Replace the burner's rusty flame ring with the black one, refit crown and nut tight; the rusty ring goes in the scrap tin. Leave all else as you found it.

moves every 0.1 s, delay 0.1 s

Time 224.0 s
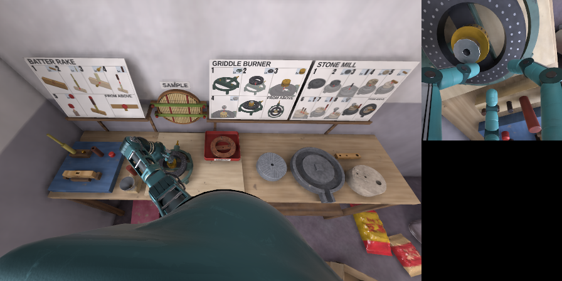C557 R431692344500600500418500442046t500472650i529517653m471517652e461627285

R522501498t500492503
R521501490t500493502
R517502482t500496501
R508501479
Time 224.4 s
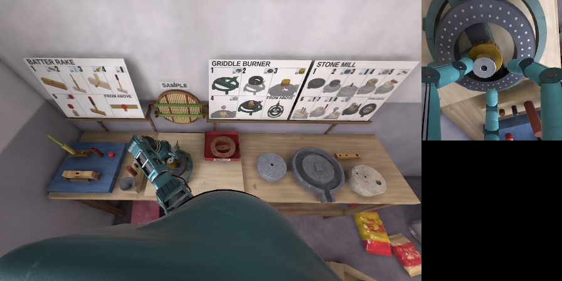C557 R438692344499600500419500442053t500462653i529517653m471517652e466630284

R498500479t500502499
R490500482t500503499
R483501489t500505499
R478500497t500506499
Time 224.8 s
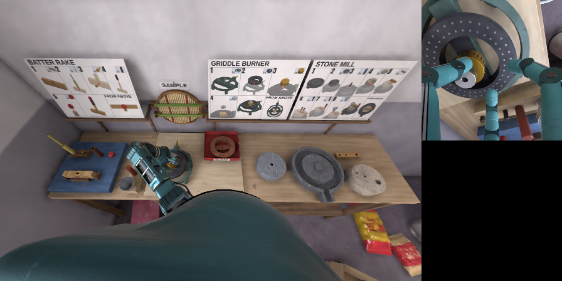C557 R437692337500600500418500442054t500461653i529517653m471517652e468634279

R477499508t500507499
R479499519t500506499
R489499527t500502499
R503501525t500498500
